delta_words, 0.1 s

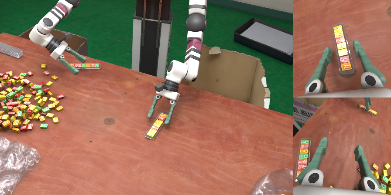R -246 921 1276, 79 59 -17, -23 2 -97, 76. L 105 996 1040, -31 74 -60, -89 0 46, 60. Camera 1029, 4 65 76, 100 -6 0

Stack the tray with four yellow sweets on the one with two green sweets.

R right 0 L right 1 down 11 near 1 ccw 1
